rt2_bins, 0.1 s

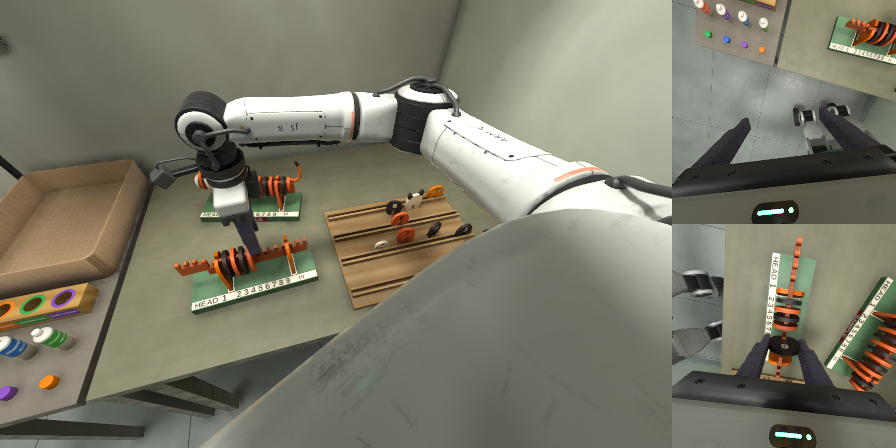R 499 -109 160, 1 0 -100, 94 -35 1, 50. L 360 280 343, 0 0 -100, 0 -100 0, 128. Base. Head -38 49. Camera 131 -48 587, 51 -40 -76, -61 -79 0

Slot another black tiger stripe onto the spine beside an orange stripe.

0 128 129 123 128 128 128 174 128 128 128 128 128 128 0 128 128 128 128 128
